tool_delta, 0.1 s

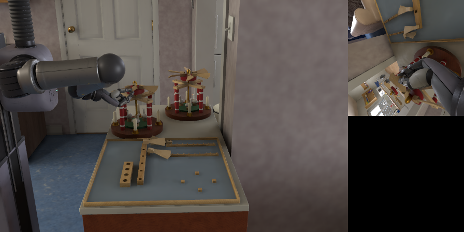R -172 400 1328, 83 -31 46, 36 93 -2, 0, tips 11 33 104, 20 43 105, 4 43 106, -8 36 47. Base. Camera 598, 0 35 94, 100 1 0

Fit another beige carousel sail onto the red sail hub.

R498506498500501500500t500517493i497492497m500491495r500500500 B500500500
